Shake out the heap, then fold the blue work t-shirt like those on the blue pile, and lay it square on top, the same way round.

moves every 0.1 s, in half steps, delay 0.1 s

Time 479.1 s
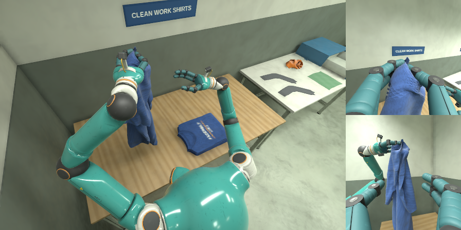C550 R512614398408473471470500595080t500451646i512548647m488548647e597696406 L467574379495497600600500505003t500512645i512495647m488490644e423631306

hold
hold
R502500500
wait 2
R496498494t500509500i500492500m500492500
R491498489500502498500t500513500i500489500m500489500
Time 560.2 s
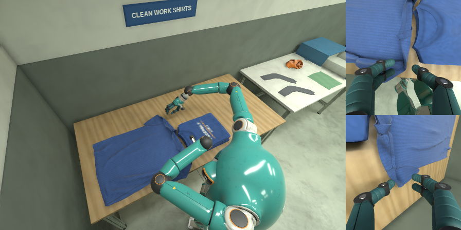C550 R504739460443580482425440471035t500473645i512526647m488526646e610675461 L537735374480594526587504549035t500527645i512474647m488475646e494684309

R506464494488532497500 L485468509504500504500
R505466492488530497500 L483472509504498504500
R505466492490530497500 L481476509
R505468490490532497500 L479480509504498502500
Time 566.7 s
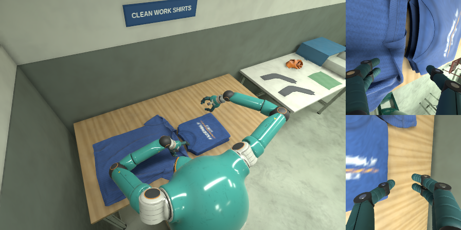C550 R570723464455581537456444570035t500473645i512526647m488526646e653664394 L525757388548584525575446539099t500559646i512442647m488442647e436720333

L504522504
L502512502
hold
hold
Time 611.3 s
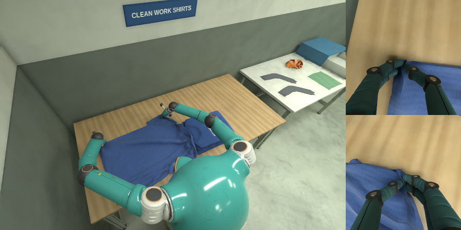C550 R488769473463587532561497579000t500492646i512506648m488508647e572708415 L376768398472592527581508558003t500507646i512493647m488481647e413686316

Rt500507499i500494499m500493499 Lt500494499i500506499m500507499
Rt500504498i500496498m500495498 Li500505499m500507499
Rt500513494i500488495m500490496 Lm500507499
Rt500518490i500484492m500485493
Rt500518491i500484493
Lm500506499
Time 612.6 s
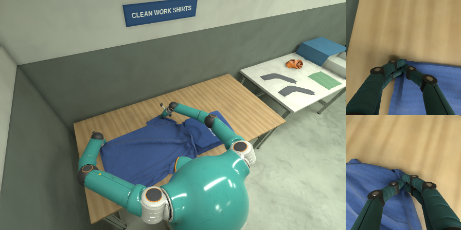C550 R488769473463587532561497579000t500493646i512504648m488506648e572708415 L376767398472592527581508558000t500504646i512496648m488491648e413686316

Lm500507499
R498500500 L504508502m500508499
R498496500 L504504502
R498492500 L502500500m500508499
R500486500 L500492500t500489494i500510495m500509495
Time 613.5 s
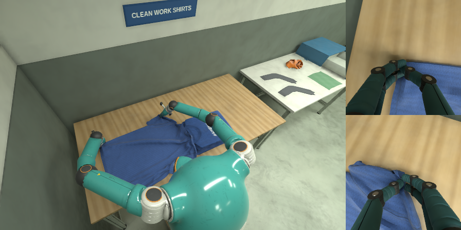C550 R488765472463587532561497579000t500493646i512504648m488506648e574705417 L376764397473592528581507558000t500500644i512498647m488498646e412684315

R498490500t500519490i500484492 L498488500t500486493i500513494m500510495
R500494500t500520490 L498492500t500483490i500516492m500512493
Ri500483491m500484492 Lt500480488i500518490m500515492
Rt500521489 Lt500505501i500498500m500498501
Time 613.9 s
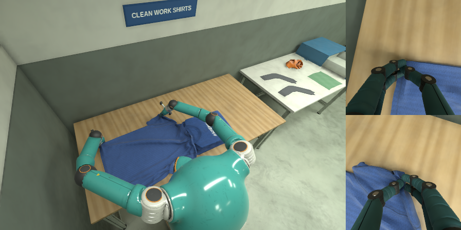C550 R487763472463587532561497579000t500494646i512504648m488506648e574705417 L376762397473592528581507558000t500500645i512498647m488498646e412683315

Ri500482491m500483492 Lm500498501
Rt500522488
Rm500482491
Ri500481490
R502502498t500523487
R502504498t500524486i500480489m500481490 L502504498
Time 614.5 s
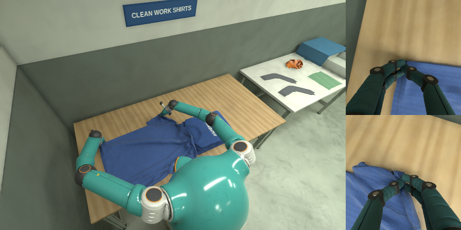C550 R487764472463587532561497579000t500494646i512504648m488506648e574705417 L376762397473592528581507558000t500503645i512496647m488497647e412683315

R502504498
Rt500525486i500480489m500480490
Ri500479489
Rt500525485m500479489
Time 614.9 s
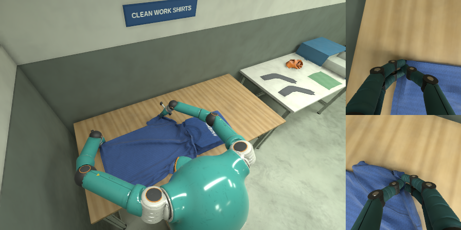C550 R488764472463587532561497579000t500494646i512503647m488506647e574705417 L376763397473592528581507558000t500503645i512496647m488497647e412683315

Rt500526484i500479488
Ri500478488
Rt500527484m500478489
Rt500527483m500478488
Ri500477487m500477488
Rt500528483
Rt500528482m500477487
Rt500529481i500476486m500476487
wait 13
L502500502
L506500504498498500500t500506501i500496500m500495501
L510500507496498498500t500517501i500484500m500483501
L515500509496500496500t500527501i500478500m500478501
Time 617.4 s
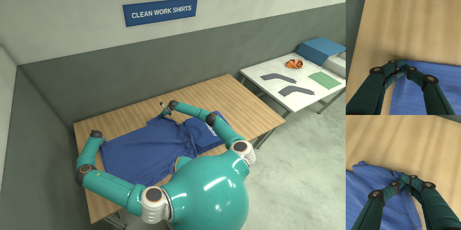C550 R488764472463587532561497579000t500494646i512503647m488506647e574705417 L377763398473593526581507558000t500509646i512492647m488492647e412683316

L517500509496500494500t500525500i500475500m500475500
L519500509494500494500m500482499
L517500509494500496500
L515500511494500496500
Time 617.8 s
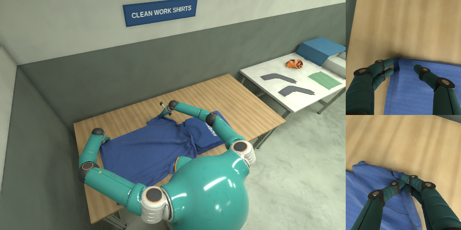C550 R488764472463587532561497579000t500494646i512503647m488506647e574705417 L381763400476595522581507558047t500533646i512469647m488469647e414684319

L513502509494500494500
L510502507494498494500
L510504505494498494500
L506502504494500496500
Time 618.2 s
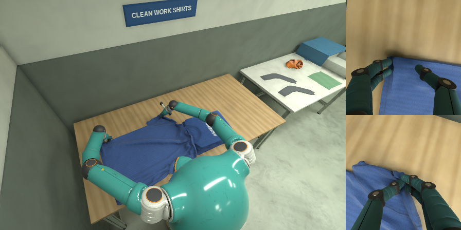C550 R488764472463587532561497579000t500494646i512503647m488506647e574705417 L384763401480596518581506558050t500534646i512468647m488467646e416685324

L504502502494500496500
L502504502496500496500
L500506500
L500510500
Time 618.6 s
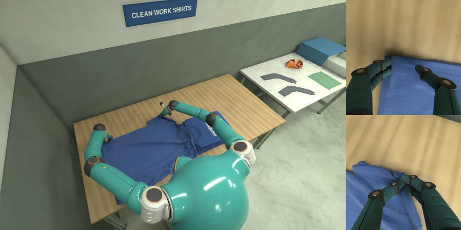C550 R488764472463587532561497579000t500494646i512503647m488506647e574705417 L384764402483597514581506558050t500534646i512468647m488467646e417686326

L500514500
L500516500
L500516500
L500514500
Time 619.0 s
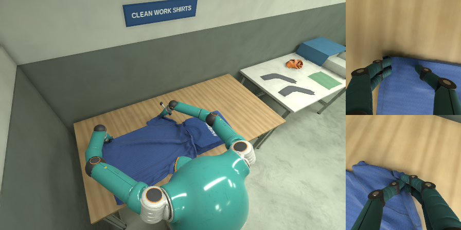C550 R488764472463587532561497579000t500494646i512503647m488506647e574705417 L384767402483597514581506558050t500534646i512468647m488467646e418687327

L500512500
L500508500
L500508500
hold
L500508500498500500500t500501500
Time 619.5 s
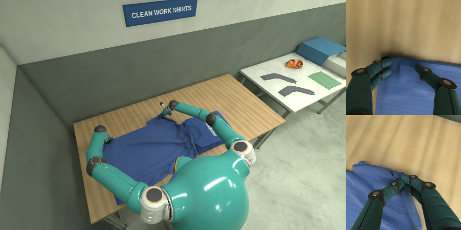C550 R488764472463587532561497579000t500494646i512503647m488506647e574705417 L384768402483597515581506558049t500533646i512468647m488466646e418688327

hold
hold
Lt500496500i500505499m500504500
L500510498t500495500m500505500
Li500505500
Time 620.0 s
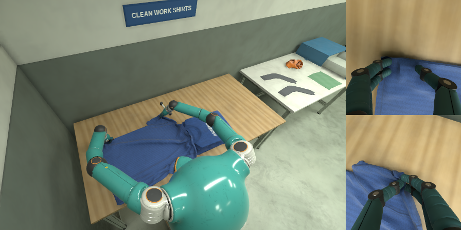C550 R488764472463587531561497579000t500494646i512503647m488506647e574705417 L385768402483597515581506558047t500533645i512469647m488467646e418688327

Lt500495500i500504500m500505500
L498510498498500502500t500495500i500504500
Li500505500m500505500
Lt500495500i500505500
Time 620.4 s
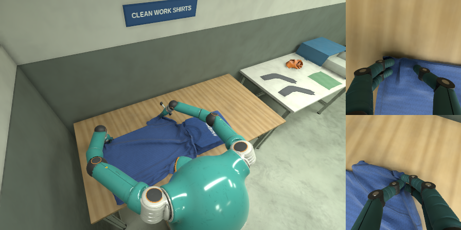C550 R488764472463587531561497579000t500494646i512503647m488506647e574705417 L385768402482597515581506558040t500529645i512474646m488470646e419688327

L498510498498500502500i500505500m500505500
Lt500495500i500505500
L498510496498500502500t500495500i500505500m500505500
Li500505500
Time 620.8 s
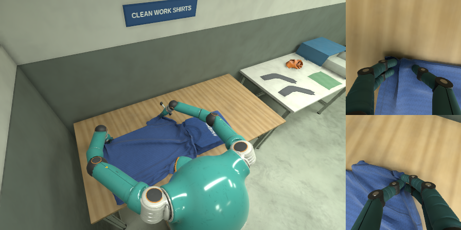C550 R488764472463587531561497579000t500494646i512503647m488506647e574705417 L385768402482597514581507558032t500526645i512480646m488474646e419688327

L498510496496500502500t500495500i500505500m500504500
Lt500495500i500505500m500504500
Li500505500m500504500
L496510496498498502500t500495500i500505500m500504500
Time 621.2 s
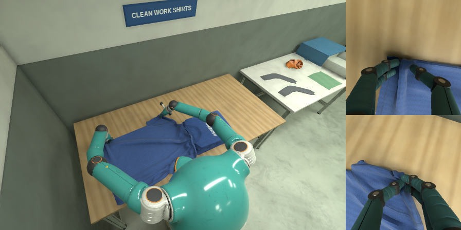C550 R488764472463587532561497579000t500494646i512503647m488506647e574705417 L385768402481597514581508557023t500522645i512485647m488477646e419688328

Li500505500m500504500
Lt500495500i500505500m500504500
Lt500495500i500505500m500504500
Li500505500m500504500
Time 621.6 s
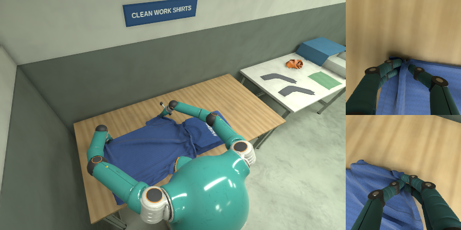C550 R488764472463587532561497579000t500494646i512503647m488506647e574705417 L385768402480597513581508558015t500518645i512491647m488480646e419688328

Lt500495500i500506500m500504501
Lt500495500i500506500
Lt500495500i500506499m500504500
Lt500495500i500505499m500505500
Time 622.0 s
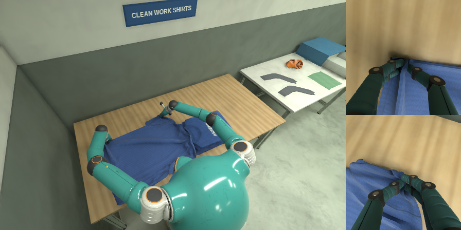C550 R488764472463587532561497579000t500494646i512503647m488506647e574705417 L384768402480597513581509558007t500514646i512495648m488484647e419688328

Lt500494499m500505500
L500510498t500499499
Lt500499499m500505500
Lt500492497i500507497m500504499
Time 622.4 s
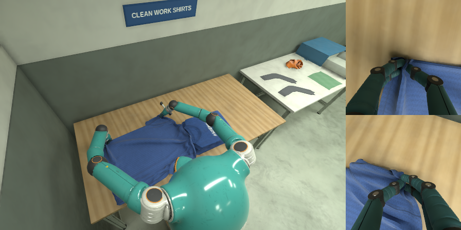C550 R488764472463587532561497579000t500494646i512503647m488506647e574705417 L384768402480597513581509558005t500513646i512496648m488486647e419688328

Lt500481491i500515492m500511495
Lt500472485i500522487m500518491
Lt500471483i500524486m500519491
hold
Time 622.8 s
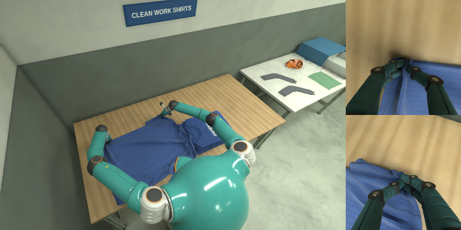C550 R488764472463587532561497579000t500494646i512503647m488506647e574705417 L384768402480597513581509558001t500511645i512496648m488490645e419688328

hold
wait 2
R498504500 L496504496502500498500
R494506500500500502500 L492498495506498496500
R490508499498500506500 L486492493510496495500
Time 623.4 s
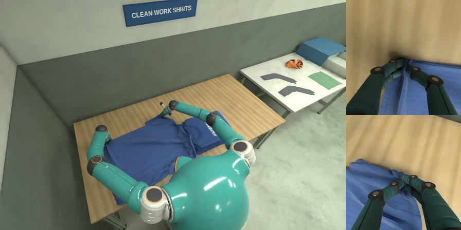C550 R487764472463587532561497579000t500494646i512503647m488506647e574705417 L384768402481597514581507558001t500511645i512496648m488491644e418688327

R486508497499500508500 L480486493512496495500
R482506495502500508500 L473490492512496497500t500476488i500521489m500512495
R478506493504500508500 L473496492510496501500t500482492i500516492m500507498
R475506492504500506500 L471500488508496505500t500486494i500513494m500504499
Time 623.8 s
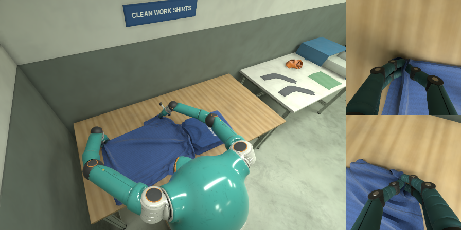C550 R484765471458585532561500579000t500494646i512503647m488506647e573707416 L379766400483596522579501561001t500512645i512496648m488492644e415687322

R473504490504500506500 L469500490508496505500
R469502490504500508500 L467500488508496505500
R467504488504500508500 L467502486506496508500
R465504488504500506500 L465502484506496508500
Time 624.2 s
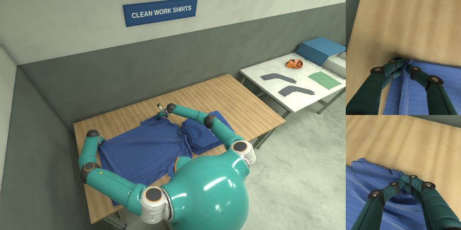C550 R477766469454581535561501579000t500494646i512502647m488506647e570709414 L373766398478594527577500564002t500512646i512496648m488490645e413687318

R465504486504500506500 L465502486508496505500
R465502484504500506500 L467502486508498505500
R469502488504500506500 L471502486506498506500
R473502492504500504500 L477500489504498504500
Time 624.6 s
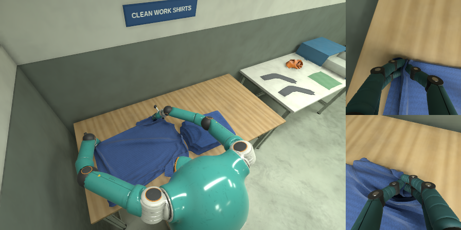C550 R470766466450578538561501579000t500494646i512502647m488506647e565710412 L365766395473591531576500565002t500512646i512496648m488490645e412688314

R482502493502500502500 L484500495502498502500
R492500495
R498500498 L498502498
hold
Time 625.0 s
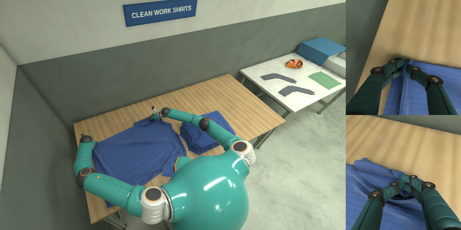C550 R466766465449577539561500579000t500494646i512502647m488506647e563711411 L362765394471590532575500566002t500512646i512496648m488490645e412688313

R500502500
L500502500
hold
R500496500 L500498500500500502500
R498488498 L502494498
R494476498502502502500e502486508 L502490496502500502500
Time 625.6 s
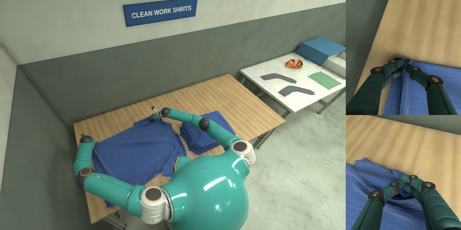C550 R466765465449577539561500579000t500494646i512502647m488506647e563710411 L362765394470590532575501566002t500512646i512496648m488490645e412688313

R492468497 L504484496502498502500
R492460493500502502500 L506480494502498504500e493476486
R493454490500504502500 L507478492
R495454490 L507478488502500504500
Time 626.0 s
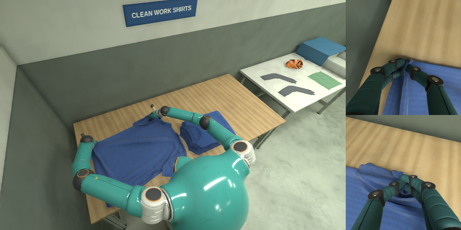C550 R465758464449576540562501578000t500494646i512502647m488506647e564706413 L363761393468589534574501567002t500512646i512496648m488490645e410683309

R495458488502504502500 L509480485502498504500
R497460488 L511480485502498504500
R501466486502504502500 L511482485502498504500
R507470484502504502500 L511484483502500506500
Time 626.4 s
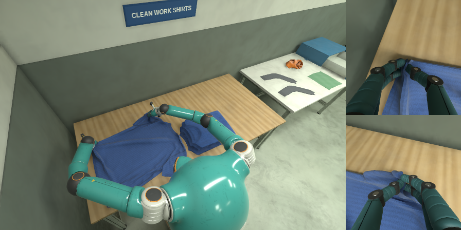C550 R464748462449575543564500577000t500494646i512502647m488506647e565704414 L365757390465587535573502568002t500512646i512496648m488490645e408679304

R511474477502504504500 L515486481502500506500
R514474471502504504500 L517486479502500506500
R520476463502504502500e529498510 L516486475502500506500
R524476460502504502500 L516488473502500506500
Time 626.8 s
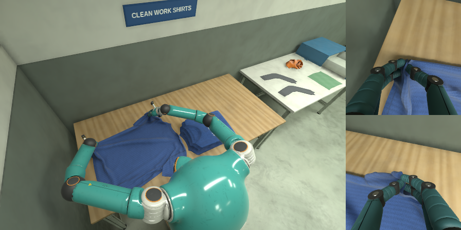C550 R466742456449572546567500574000t500494646i512502647m488506647e571704416 L368754385461584536573505568002t500512646i512496648m488490645e407675297

R525480456502504504500 L518490473500500506500
R525486456502504504500 L518494473500500506500
R525492458502504502500 L518496473502502506500
R525498458502504502500 L516498475502502506500
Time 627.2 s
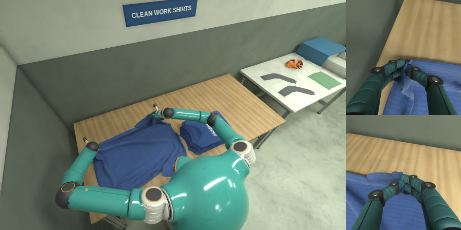C550 R472738447448570549569500572000t500494646i512502647m488506647e577707417 L372752379457582537573508568002t500512646i512496648m488490645e407673290

R524502460502506504500e520512501 L517502477502500508500
R524508462502506504500 L516506475502500508500
R526514460504504502500 L516508475502500506500
R526516460504504502500 L516508475502500506500
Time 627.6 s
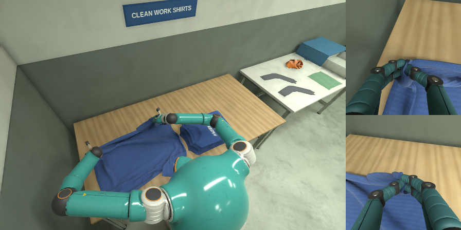C550 R477739438448568552572501570000t500494646i512502647m488506647e581711416 L375752374452579539573510568001t500512646i512496648m488490645e407673285

R526520462502504502500 L516514475500500506500
R524522462502504504500e517542481 L515514477501500508500
R522522465504504504500e514554471 L515516481502500508500
R522522469504504502500e512558467 L513516481502500506500
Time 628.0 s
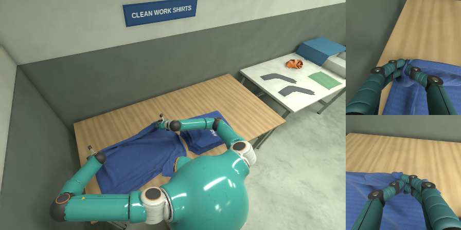C550 R482743430449565556574501567000t500494646i512502647m488506647e585719412 L379755369448575540572514568001t500512646i512496648m488490645e407674281

R520524471502504502500e512556465 L511514483502500504500
R518528471502502502500e514556461 L511514483
R516528473504502504500e516548465 L511514485500500504500
R516534475e518542467 L509518485500500504500e500504498
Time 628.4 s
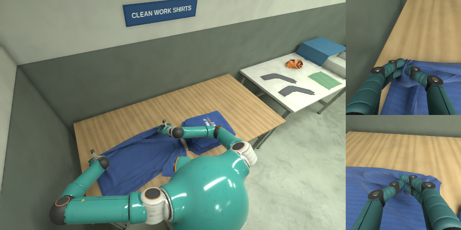C550 R487748424449563558575500566000t500494646i512502647m488506647e588731404 L381757365446573541572515568001t500512646i512496648m488490645e407675279

R516538475502502502500e518546461 L509520485502500504500e500504500
R515540477504502502500e519542459 L509518487
R515544477504502502500 L509522487500500504500
R513540479502502504500 L507520490
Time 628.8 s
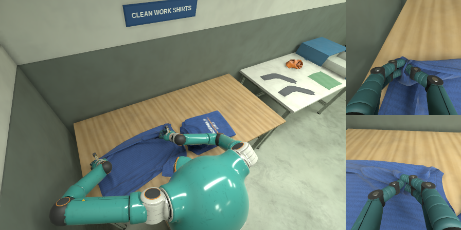C550 R490756418449561560576500565000t500494646i512502647m488506647e592739396 L383762362444571542571516568001t500512646i512496648m488490645e407676279

R511540483502502504500e518536461 L505520492500502502500
R507532488e513534459 L504516494
R505524492 L504512496500500502500
R504512496 L502506498
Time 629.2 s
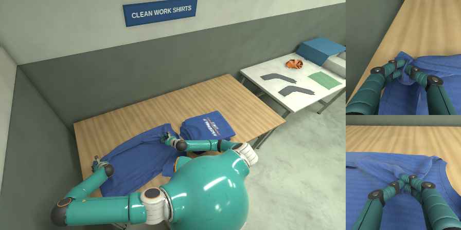C550 R492764415448559562577501564000t500494646i512502647m488506647e595745389 L384765361443570543571517568001t500512646i512496648m488490645e407679279

hold
R500502500
hold
hold
hold
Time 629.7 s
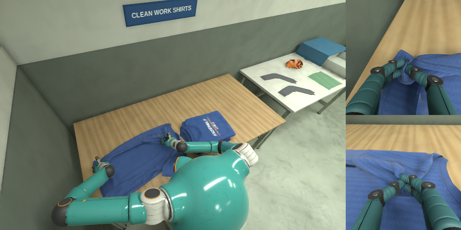C550 R493765415448559562577501564000t500494646i512502647m488506647e596746389 L384766360442570542571518568001t500511646i512496648m488490645e407679279

hold
R500498500
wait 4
L498502502i500512494
L496502504t500495497i500502497m500498499
L496504506t500510499i500485499m500487501
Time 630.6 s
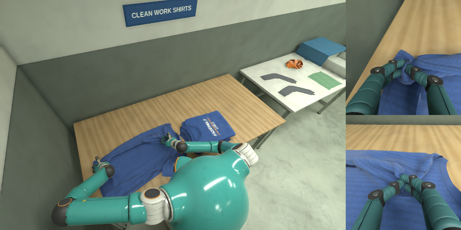C550 R493765415448559562577501564000t500494646i512502647m488506647e595746389 L384766361442570542571518568002t500511646i512496648m488490645e407679280

L496502506t500520500i500477499m500480501
L496502506t500522501i500474500m500480502
L496502506t500518501i500483500m500484501
Lt500512500i500492500m500493500
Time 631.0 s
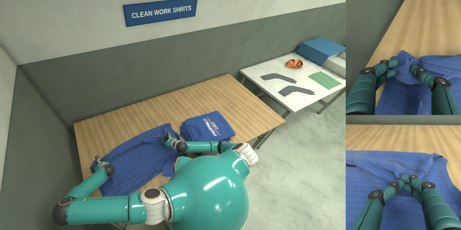C550 R493765415448559562577501564000t500494646i512502647m488506647e595746389 L383766362442570542571518568039t500529645i512474647m488472647e407680280

Lt500509500i500498500m500499500
L502504502m500502500
Rt500529481 Lt500504500
Lt500502500
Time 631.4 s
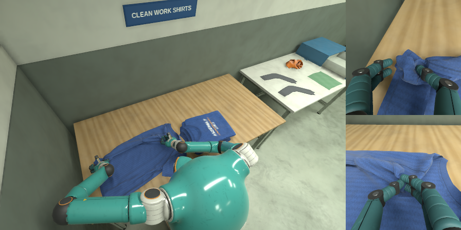C550 R493765415448559562577501564000t500494646i512502647m488506647e595746389 L383766362442570543571517568050t500536645i512469647m488468647e407680281

Lt500501500
Lt500500501
Lt500500501
Lt500499501
hold
L500502500500500500500t500499501
L500494498500498496500
L498486498499496492500t500499500
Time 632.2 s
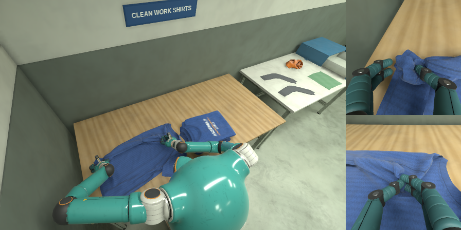C550 R493765415448559562577501564000t500494646i512502647m488506647e596746389 L383766362443570542571516569047t500533646i512469647m488469647e407679280

L498474498501492486500
L500464496501490480500t500499500
L500460496500488476500t500499500
L498466498502486472500
